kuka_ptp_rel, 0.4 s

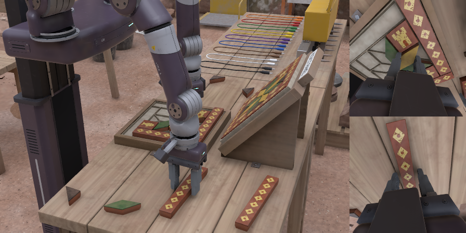R joints 14 60 34 64 0 23 -100, 476 -295 25, -1 0 -100, 100 -8 -1, 47. L joints -29 62 7 108 -9 2 84, 366 18 55, 0 0 -100, 71 -70 0, 33. Torso joints 849. Base. Camera 848 -1184 711, -36 81 -45, 92 39 -3

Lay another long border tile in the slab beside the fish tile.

R: PTP_REL {A1 -0.03, A2 0.23, A3 -0.09, A4 -0.19, A5 -0.33, A6 0.04, A7 0.36}
R: GRIP(0.3)
L: PTP_REL {A1 0.02, A2 0.41, A3 -0.42, A4 0.04, A5 1.01, A6 0.07, A7 -1.05}
L: GRIP(44.9)
